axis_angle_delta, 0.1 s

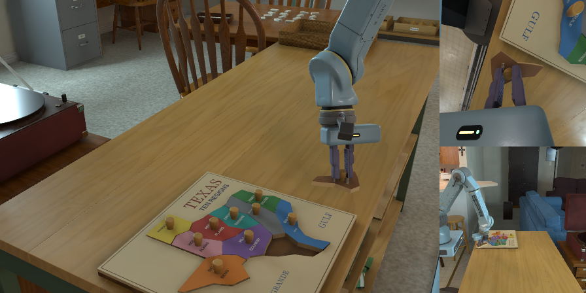R 382 -67 77, -23 30 -93, 79 61 0, 14. Base. Camera 205 698 530, 44 -77 -47, -87 -49 0

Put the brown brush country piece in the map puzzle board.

position: 0.3 2.4 0.1; rotation: -0.01 0.02 1.00 18.6; gripper: 0.0
base: 0.0 0.0 0.0
